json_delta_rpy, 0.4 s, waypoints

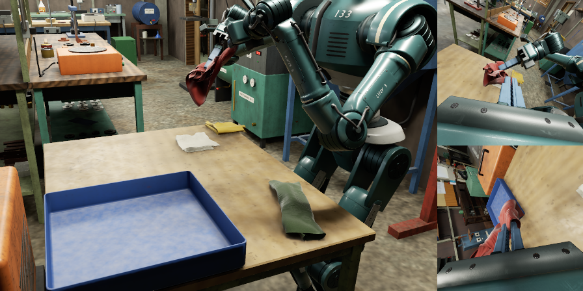R 440 -113 301, 64 42 -64, -29 -64 -71, 6. L 420 10 387, 0 -91 -41, -98 -8 18, 2. Base. Camera 873 958 518, -37 -85 -37, -92 40 2

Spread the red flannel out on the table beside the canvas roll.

{"right": {"position": {"x": 0.7, "y": -2.7, "z": -4.4}, "rotation": {"roll": -0.9, "pitch": 0.1, "yaw": -0.7}, "grip": 0.05}, "left": {"position": {"x": 0.5, "y": 3.8, "z": 4.2}, "rotation": {"roll": 0.0, "pitch": -1.3, "yaw": -0.8}, "grip": 0.03}, "base": {"forward": 0.2, "left": 0.0, "turn_left": 0.0}}
